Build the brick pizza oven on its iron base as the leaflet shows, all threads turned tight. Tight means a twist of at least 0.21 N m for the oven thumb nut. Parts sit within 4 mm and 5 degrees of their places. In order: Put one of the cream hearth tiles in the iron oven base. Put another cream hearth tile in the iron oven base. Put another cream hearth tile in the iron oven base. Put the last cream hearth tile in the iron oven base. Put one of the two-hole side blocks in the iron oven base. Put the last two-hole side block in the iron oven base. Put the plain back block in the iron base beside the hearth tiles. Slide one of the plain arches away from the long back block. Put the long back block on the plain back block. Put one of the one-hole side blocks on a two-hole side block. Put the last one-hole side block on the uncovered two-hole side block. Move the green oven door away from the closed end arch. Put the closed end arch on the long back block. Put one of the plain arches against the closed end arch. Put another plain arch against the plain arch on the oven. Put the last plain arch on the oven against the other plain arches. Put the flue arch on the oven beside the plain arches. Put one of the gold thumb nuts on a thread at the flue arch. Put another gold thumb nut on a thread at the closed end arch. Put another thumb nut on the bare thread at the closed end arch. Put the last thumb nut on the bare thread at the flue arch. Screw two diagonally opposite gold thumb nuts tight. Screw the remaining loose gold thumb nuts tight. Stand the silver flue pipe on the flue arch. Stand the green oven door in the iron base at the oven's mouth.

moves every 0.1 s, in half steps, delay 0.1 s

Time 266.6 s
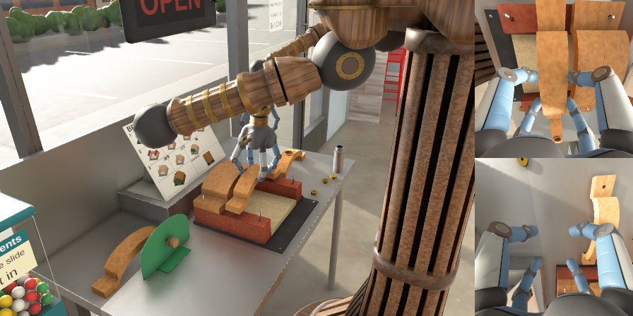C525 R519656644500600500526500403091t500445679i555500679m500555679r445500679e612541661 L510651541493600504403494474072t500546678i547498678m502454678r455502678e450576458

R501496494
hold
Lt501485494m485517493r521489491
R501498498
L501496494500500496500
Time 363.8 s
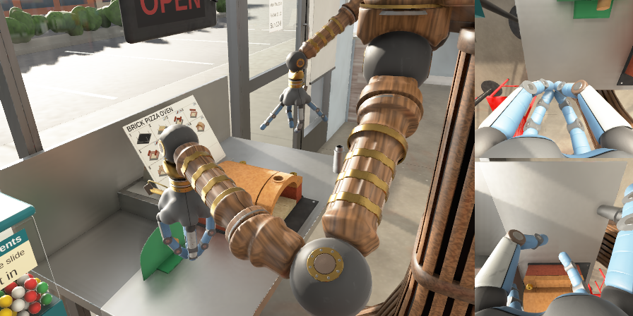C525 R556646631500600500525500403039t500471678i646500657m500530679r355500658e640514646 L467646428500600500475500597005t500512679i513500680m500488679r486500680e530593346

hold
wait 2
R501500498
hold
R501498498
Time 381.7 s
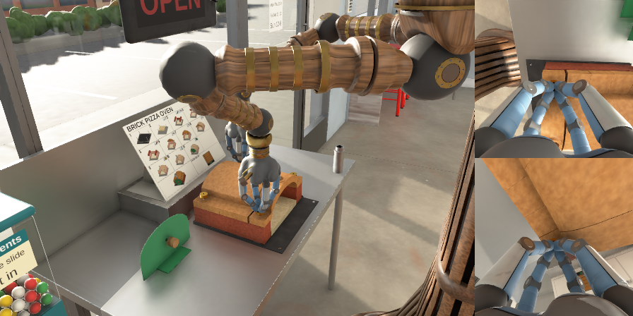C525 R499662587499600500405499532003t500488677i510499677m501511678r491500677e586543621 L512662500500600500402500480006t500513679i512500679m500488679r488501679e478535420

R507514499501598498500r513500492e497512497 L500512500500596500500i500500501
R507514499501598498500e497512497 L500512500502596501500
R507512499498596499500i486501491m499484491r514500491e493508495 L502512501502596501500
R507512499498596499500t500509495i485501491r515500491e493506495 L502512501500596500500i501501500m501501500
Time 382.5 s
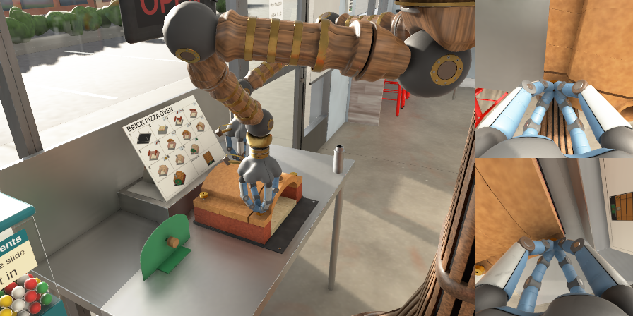C525 R499662588499600500521500598003t500488677i510499677m501510677r491500677e586543620 L512662500500600499469500595006t500513679i513499679m500487679r488500678e480519434

R505512498501576498500 L500510500503574499500
R505512498500536500500 L500512500502536501500
R505512498500510500500m499484491 Li500502501
L500512500500502500500
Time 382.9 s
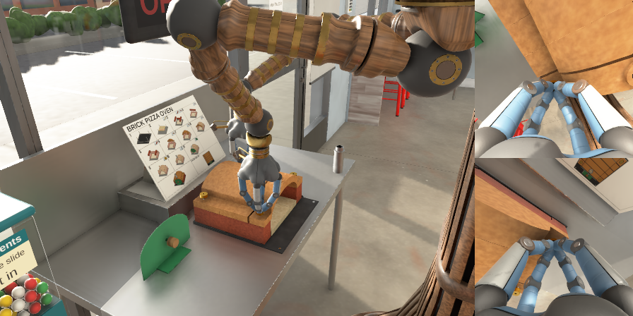C525 R499662588499600500566500575003t500488677i510499677m501510677r491499677e586543621 L512662500500600500519500598006t500513679i512499679m500487679r488500679e481515437

Ri486501491r514501491 Lm501502500r499500500
Li501502500m501501500
R505508498m499485491
R505498498t500509495 L502512501t500499500
R505494498499480497500e496498498 L502506501i501502501
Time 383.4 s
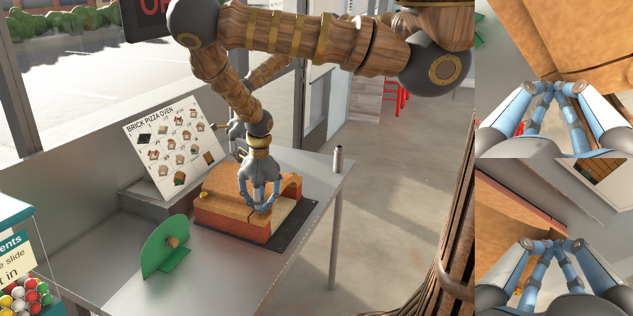C525 R499662588499600500567500575003t500488677i510499677m501510677r491499677e586543621 L512662500500600500519500598006t500513679i512500679m499488679r487500679e481515437

R503494499500442500500 L502496501e497514486
R501496498500418500500t500509495i487501492m499485491r513501492 L502490501502486501500i501502501e490526467
R501496498500410500500 L503492499502448501500i500501500r501500500e488536462
R503500497500408500500 L503500497500416500500i499499499e490538467
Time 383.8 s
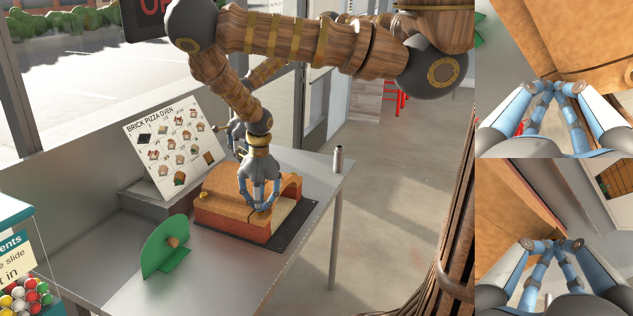C525 R500662588500600500534500594003t500488677i510499677m501510678r491499677e586542621 L512661501500600500515500599006t500513680i513501680m500487679r487500679e480517434

R503498499500420500500 L503498499500416500500
R503498499500456500500t500508495m499486491 L503500499500454500500
L503500499500488500500
hold
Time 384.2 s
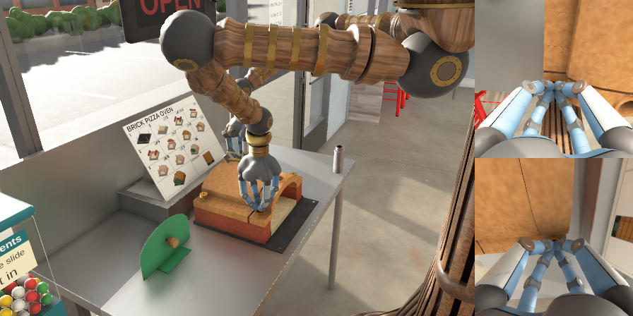C525 R500661587500600500480500598003t500487677i510499677m501510678r491499677e586542621 L512661500500600500463500593006t500513680i513500679m500487679r487500679e479523428

Rt500506497i491501495m499489494r509501494
R503498499500492500500t500501500i499501499m500498499r501500499 L503500499500492500500
R503498499500480500500t500500499 L503498499500478500500
R501498498500474500500t500501499i499500499 L501498498500470500500
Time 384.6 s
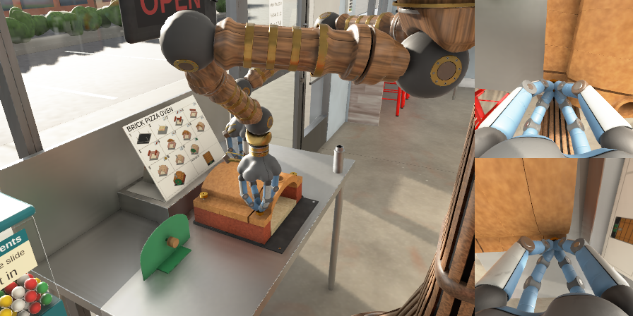C525 R500661587500600500475500597005t500486678i511499678m501511678r490499678e587543621 L512661501500600500459501591006t500513680i513500679m500487679r487500679e479524427

R501500498500472500500 L503500499502470501500
R502500501500456500500e493504495 L503500499502454501500
R502500501500430500500 L501500498500426500500
R501498498500414500500e495506496 L503500499500408500500e498532484
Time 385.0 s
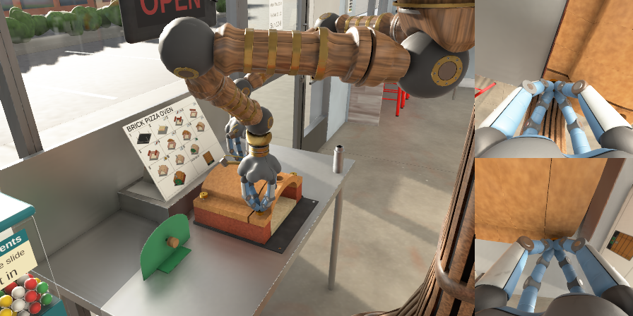C525 R500661588500600500447500585006t500486678i512499678m501512678r489499678e587543621 L512660500500600500431500572006t500513680i513500679m500487679r487500679e478529423

R503500499500410500500 L503500499499404502500
R503498499500408500500e493504495 L503500499500402500500
R503500499500408500500i497501499 L503500499500402500500
R501498498500408500500e495506496 L501500498500404500500e501540478
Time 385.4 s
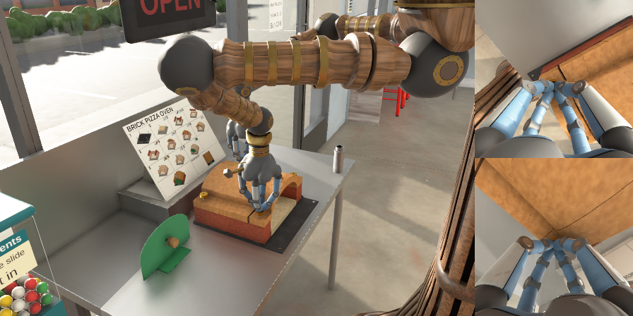C525 R500662587500600500408500539006t500486678i512499678m501512678r489499678e587543621 L512661501500600500401500516006t500513680i513500679m500487679r487500679e478534419

R503500499500408500500 L503500499500404500500
R502498501500408500500e493504495 L503498499500402500500
R503498499500410500500 L503500499500402500500
R501498498499410502500e495506496 L502500501500404500500e504544480
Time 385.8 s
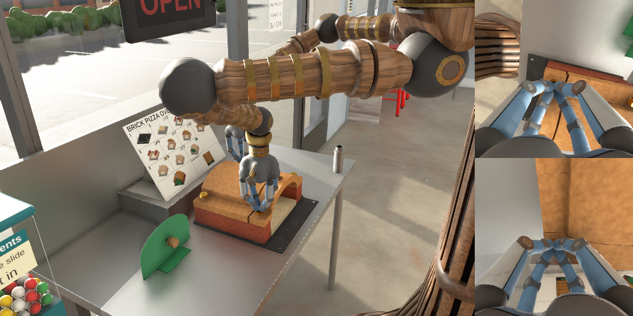C525 R500661588500600500408500461006t500486678i511499678m501512678r489499678e587543621 L512660500500600500423500436006t500513680i513500679m500487679r487500679e479546412

R503500499500408500500 L502500501500404500500
R502498501500408500500e495506496 L503498499499402502500e507546483
R503498499500408500500 L503500499500402500500
R503498499500408500500e495506496 L503500499500404500500e511548481
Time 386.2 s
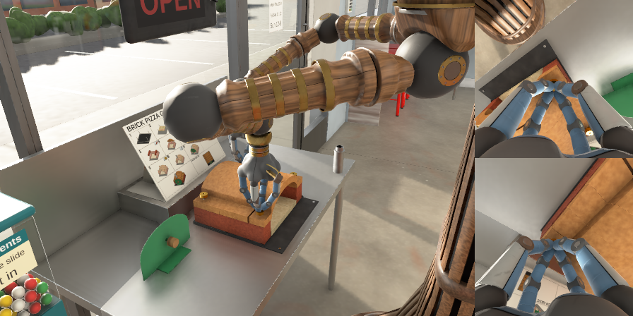C525 R500662587500600500447500415006t500486678i511499678m501512678r489499678e587543621 L512660500500600500478500403006t500513680i513500679m500487679r487500679e480553408

R503498499500410500500 L503500499500404500500
R500498500499410502500e495504496 L503500499500402500500e514550487
R503500499500408500500 L502500501500402500500
R503498499502408501500e495506496 L502498501500404500500e516550487
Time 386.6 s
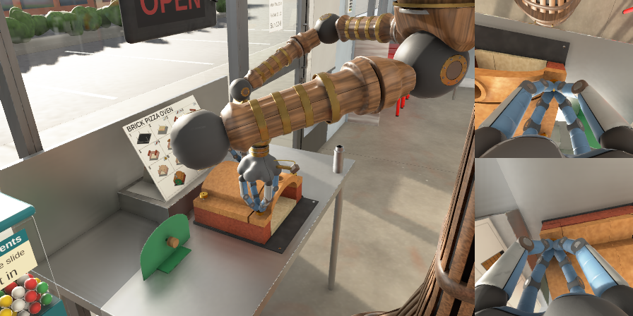C525 R500662587500600499515499401006t500486678i511499678m501512678r489499678e587544621 L512661500500600500550500414006t500513680i513500679m500487679r487500679e483564404

R503498499500408500500 L503500499500404500500
R502498501500408500500e493504495 L503500499500402500500
R503500499499408502500 L503498499499402502500
R501498498499410502500e497504497 L503500499499404502500e524558495
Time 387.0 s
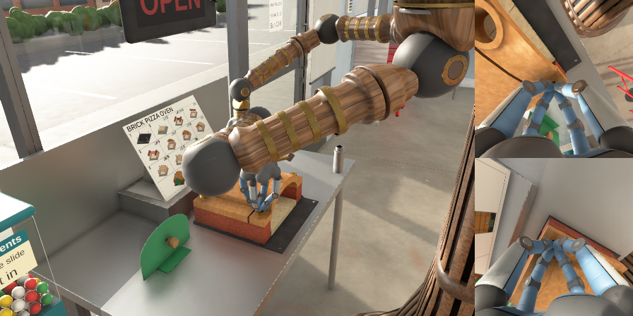C525 R500661587500600500582500442006t500486678i511499678m501512678r489499678e587544621 L512660500500600500598500480006t500513680i513500679m500487679r487500679e490579399

R503500499500410500500 L502500501500404500500
R502500501500422500500e493506495 L502502501500418500500e525550498
R502510501500458500500 L503512499499456502500
R503516499500504500500 L503518499499504502500
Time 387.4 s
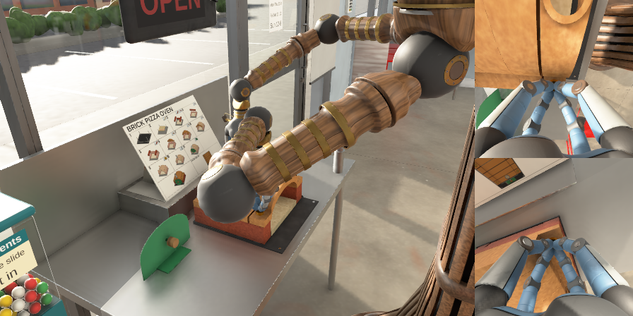C525 R499662588500600500600500499006t500486678i511499678m501512678r489499678e587544621 L512661500501600500590499543006t500513680i513500679m500487679r487500679e495590398

R503514499500552500500t500503499i496501498m500495498r505501498 L503510499500552500500
R503514499500584500500t500509496i487501493m499486493r513501493e495514496 L502510501500584500500e471450512
R503514499500596500500t500514492i480501487m499478487r521501487e495508496 L502510501500596500500e467440516
R503514499500598500500m499479487r519501487e495510496 L502508501500598500500m499500500r500499500e471444516
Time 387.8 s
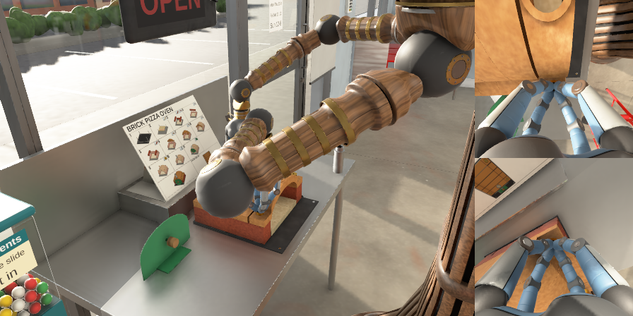C525 R500662587500600500594500467005t500487678i510499677m501511678r491499677e587545621 L512662500499600500599501512006t500513680i513500679m500488679r488501679e491584399

R502514501500596500500t500511493i483501489m499482488r517501489e497512497 L502508501499596497500e475448518
R502512501500596500500t500511494i485501490m499483489r515501490e497512497 L502508501499596497500e477448518
R504512502500596500500t500510494m499483490e497512497 L503508499500596500500e480448517
R504512502500596500500e497512497 L503508499500596500500r501498500e482450521
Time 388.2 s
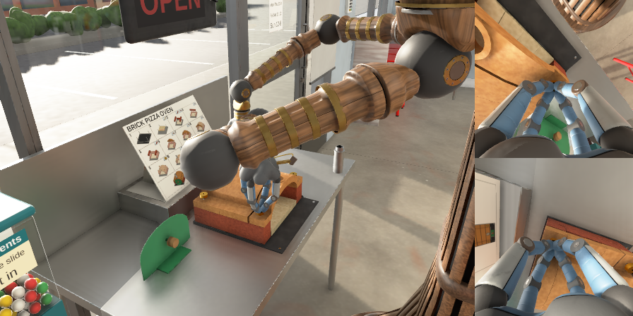C525 R499662587499600500540500408003t500488677i510499677m501510677r492500677e587545621 L512662500500600500577500436006t500513680i513500679m500488679r487501679e484568403

R504512502500598500500e495512496 L503508499498598499500i499501500m501500500e483450525
R506512502498598499500t500511494i484501490m499482489r516500490e495512496 L503508499498598499500m501500500e484454526
R506512502499596497500e495512496 L502508501500596500500e487454525
R506512502501596498500e495512496 L503510499500596500500r501498500e489456526
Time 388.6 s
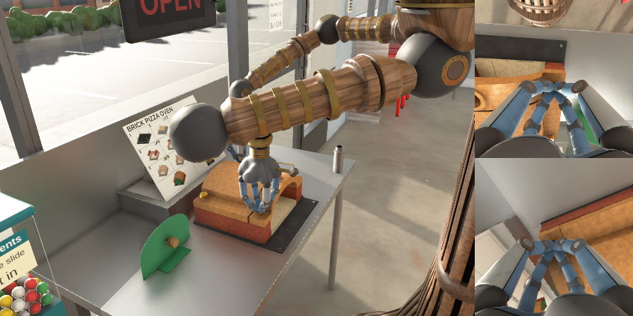C525 R499662587499600500478500403003t500488677i510499677m501510677r491500677e587545621 L512662500500600500523500403006t500513680i513500679m500488679r488501679e482559407

R506512501500596500500e497512497 L501510498498596499500r501497500e488454528
R506512501500596500500t500510494i485501490e497512497 L501508498498596499500e491458531
R506512501499598497500i485501491m499483490r515500491e497512497 L502510501500596500500e493460527
R508512501499598497500e495514496 L502510501500596500500
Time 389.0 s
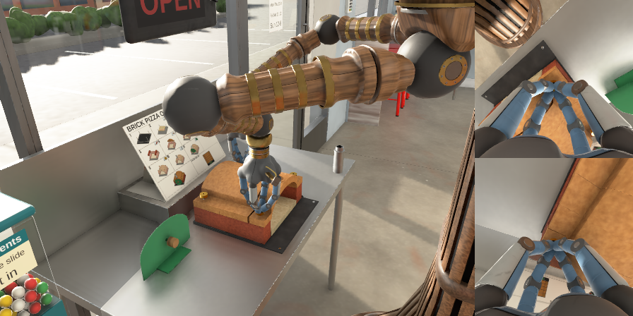C525 R499663587499600500419499441003t500488677i510499677m501511677r491500677e586545621 L512662500500600500453500412006t500513680i513500679m500487679r488501679e479548412

R508512501500596500500e495512496 L501510498500596500500
R508512501500596500500t500509495e495512496 L500510500500598500500
R509514499499596497500i486501491e495512496 L502510501500598500500i498501500r500497500
R507514499499596497500m499484490r514500491e495516496 L502510501500596500500m500501500
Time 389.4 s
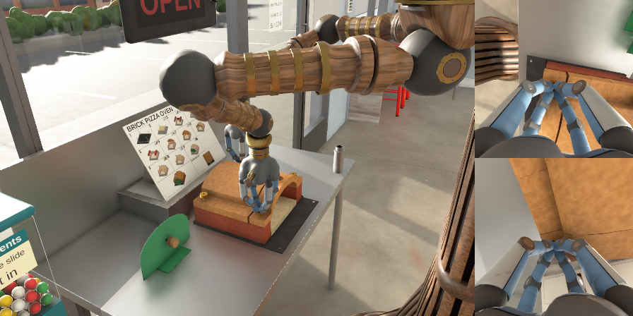C525 R499663587499600500402499519003t500488677i510499677m501511677r491500677e586545621 L512662500500600500403500474006t500513680i513500679m500487679r488500679e478536420

R507514499501596498500m499484491e499516497 L502510501500596500500
R507514499500596500500e497514497 L502510501500596500500
R507514499498596499500e495512496 L502510501500596500500
R507514499498598499500e495514496 L502510501502596501500
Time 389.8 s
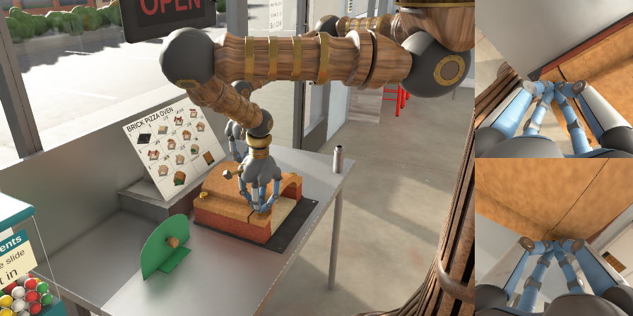C525 R499663588499600501432499574003t500488677i510499677m501511677r491500677e587545621 L512662500500600499407500536006t500513680i512500679m500487679r488500679e478530424

R508514497498598499500e497516497 L502510501503596499500i499502500
R508514497498596499500e497516497 L502510501501596498500r500499500
R508514497498596499500e498514499 L502510501500598500500r501500500
R506514496498596499500e495516496 L504510502500598500500r501500500
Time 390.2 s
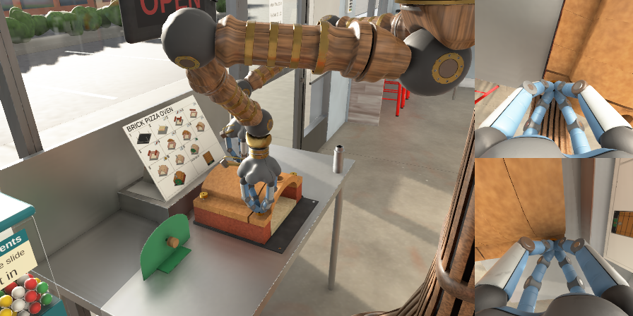C525 R499663588499600500499500600003t500488677i510499677m501511677r491500677e587545621 L512662500500600500454500589006t500513680i512500679m500487679r488500679e479522431

R506514496499596497500e499516497 L502510501500596500500
R505514498500578500500e495514496 L502510501501578498500
R506514496500540500500 L503510499501540498500
R503514497 Lr500500499
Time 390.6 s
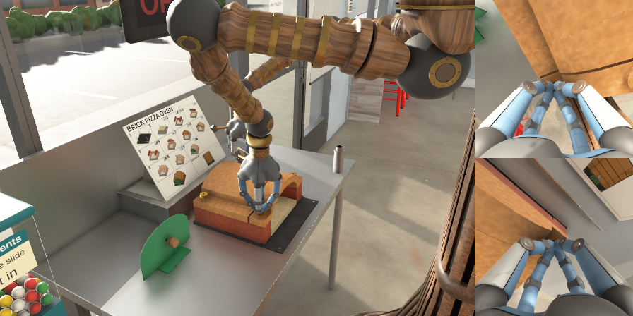C525 R499663588499600500563500578003t500488677i510499677m501510677r491500677e587546621 L512662500500600499522501597006t500513680i512499679m500487679r488500679e481515437

Ri486501492 Lr500500499
hold
L504506500i500502500r501500500e496516494
L504496500e496516485
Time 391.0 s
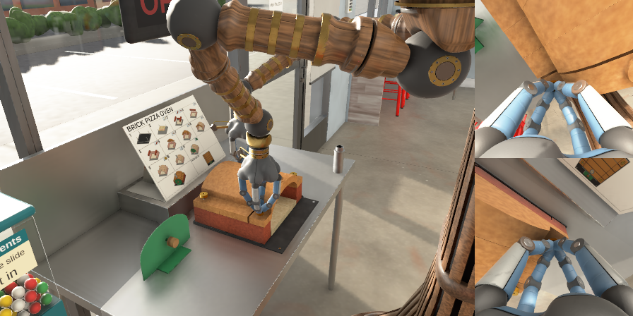C525 R499663588500600500564500577003t500488677i510499677m501510677r491500677e587546621 L512662500500600499524501597006t500513680i512500679m499488679r487500679e481516437

R503508497m499485491 L504492500501484498500r501500500e492526468
R505500498t500508495i487501492r513500492 L502494501502448501500i500500499e491540461
R505494498500490500500 L501498498502420501500
R503492497500454500500 L503498497500412500500i500499500
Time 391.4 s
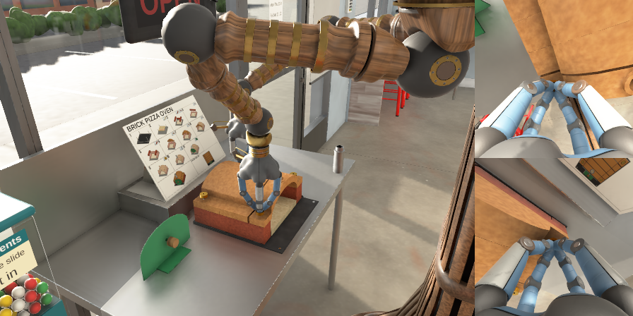C525 R499662588500600500563500577003t500487677i510499677m501511678r491500677e587546621 L512661501500600500497500600006t500513680i513501679m500487679r487500679e479521431

R503494497500420500500t500509495e493502495 L503498499500412500500e496530479
R505498498500408500500i486501492m499484491 L503500499500412500500
R503500499500432500500i486501491r514501491 L503500499500436500500
R500500500500472500500 L503500499500474500500
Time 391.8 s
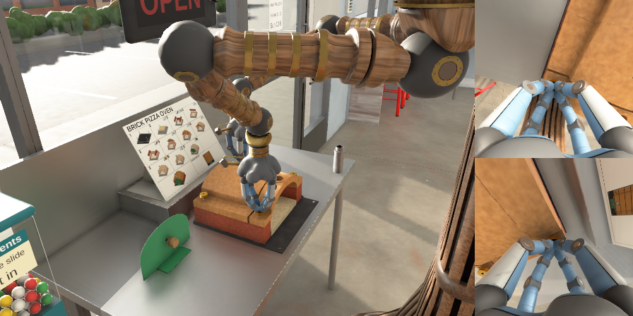C525 R500662587500600500512500599004t500487677i510499677m501510678r491499677e588545622 L512661500501600500437500577006t500513680i513500679m500487679r487500679e478528424

Ri487501492m499485491r513501492e492500494
R503500499
Rt500504498i495501497m500493496r506500497
Rt500500499i500500499m500498498r500500499
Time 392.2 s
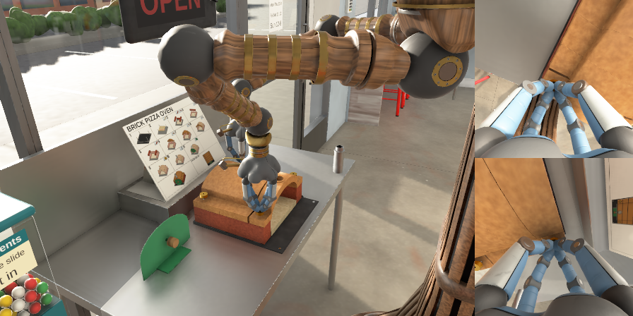C525 R500662587500600500506500600004t500487678i510499677m501511678r491499677e587545622 L512661500500600500432500574006t500513680i513500679m500487679r487500679e478529423

R503498499500498500500t500500499 L503498499500498500500
R503498499500490500500t500501499m500497498r501499499 L503498499500492500500
R503500499500482500500 L502500501500484500500
R503500499500478500500r502500499 L500500500500478500500
R501498498500474500500 L501500498499474502500
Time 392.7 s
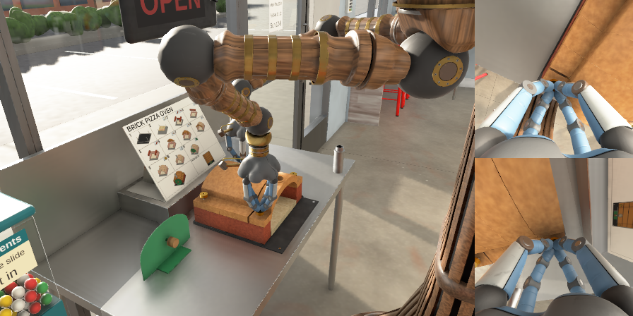C525 R500662587500600500498500600007t500485678i512498677m501512678r489499678e588545622 L512661501501600500428500569006t500513680i513500679m500487679r487500679e478530423

R501498498500448500500i498501499e493502495 L503500499499452502500
R503500499500420500500 L503500499500426500500
R503500499500410500500e495504496 L503500499500416500500e500534480
R503498499500408500500 L503500499500414500500
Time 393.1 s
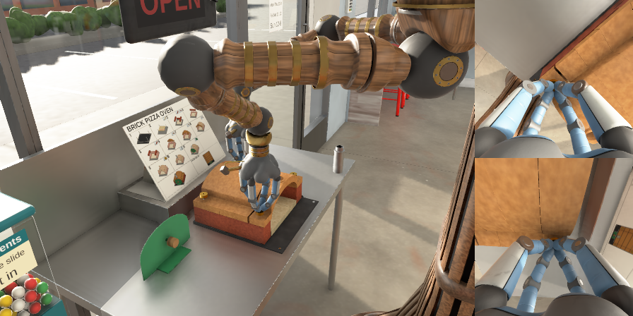C525 R500662587500600500452500588007t500485678i512499677m501512678r489499677e587545622 L512661501500600500405500530006t500513680i513500679m500487679r487500679e478536419

R503498499500406500500e492504494 L502500501500412500500
R503500499500406500500t500502499 L503500499500412500500
R500498500500406500500i497501499e495504496 L501500498499414502500e503538484
R503498499500406500500 L503500499499414502500
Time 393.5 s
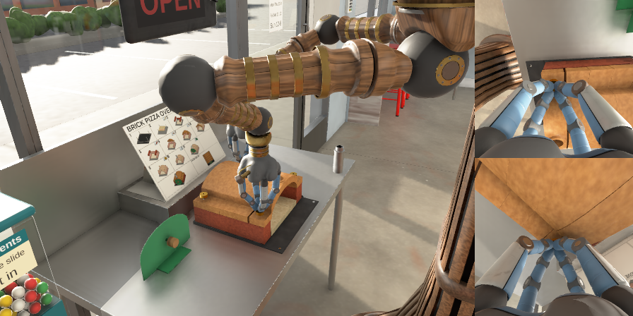C525 R500662587500600500409500542007t500485678i512499677m501512678r489499677e587545621 L512661501501600500404501472006t500513680i513500679m500487679r487500679e478542414

R503498499500406500500r503501499e495504496 L503500499500412500500e504538485
R503498499500406500500 L502498501500412500500
R501498498500406500500e493504495 L503498499500414500500
R503500499500406500500 L503500499500414500500
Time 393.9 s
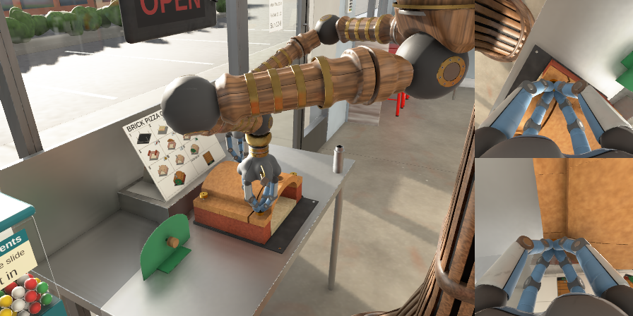C525 R500662587500600500404500471007t500486678i511499678m501512678r490499678e587545622 L512661501500600500443500418006t500513680i513500679m500487679r487500679e480550410

R502498501500406500500e493502495 L501500498499412502500
R502498501500406500500 L502500501499412502500
R501498498500406500500e495504496 L502500501500414500500e511542485
R503500499500408500500 L503500499500414500500
